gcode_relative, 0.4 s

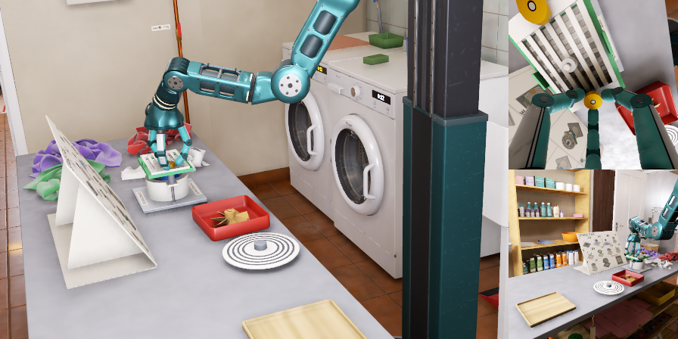R 539 -172 944, -1 0 -100, -64 77 0, 30, tips 0 -24 152, 20 11 151, -20 12 152. Base. Camera 624 1483 1514, -17 -92 -35, -98 20 -7

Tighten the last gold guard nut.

G91 G1 X0.0 Y-0.1 Z0.3 A-0.5 B-0.3 C17.7 S33.8
M100 (thumb) 0.0 -1.0 1.0
M100 (index) 0.9 0.5 0.5
M100 (middle) -1.1 1.3 0.5
